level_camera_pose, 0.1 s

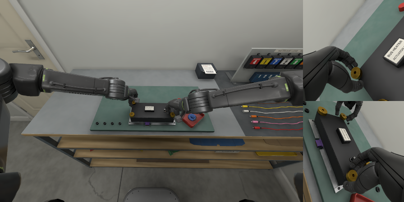R 100 467 319, 1 100 -2, -53 2 85, 32, tips 13 17 104, 20 61 106, 5 62 105, -8 34 55, -18 33 50. L -96 468 399, 0 100 -1, -24 -1 -97, 32, tips 12 -17 104, 20 -61 105, 6 -62 105, -9 -34 55, -18 -33 49. Base. Head 0 49. Camera 558, 0 75 66, 100 0 0
R525617330501600498447502585032t500500500i500500500m500500500r500500500l500500500 L476617350500600499476499403032t500500500i500500500m500500500r500500500l500500500 B500500500 E500500

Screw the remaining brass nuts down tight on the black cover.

R526617330501600499414501551032t500499501 L476617350500600500523500403032m500501499
